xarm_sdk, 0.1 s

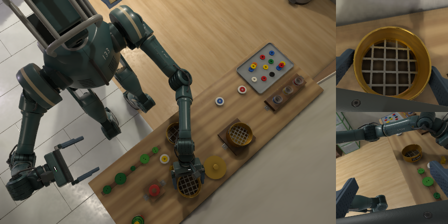R 392 -209 271, 11 93 -36, 98 -15 -9, 110. L 705 12 30, 60 -34 -73, -47 -88 2, 110. Base. Camera 620 -41 1047, -21 18 -96, 63 77 0
right.set_servo_cartesian([391.9, -209.0, 270.9, -165.5, -68.1, 67.6])
right.set_gripper_position(850)
left.set_servo_cartesian([705.4, 12.4, 29.7, 178.5, -43.3, -27.2])
left.set_gripper_position(850)
base.move(0.0, 0.0, 0.0)

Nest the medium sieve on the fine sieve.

right.set_servo_cartesian([391.9, -209.0, 271.0, -165.5, -68.1, 67.6])
left.set_servo_cartesian([710.6, 9.4, 26.7, 178.5, -43.4, -27.2])
base.move(-0.1, 0.0, 0.0)
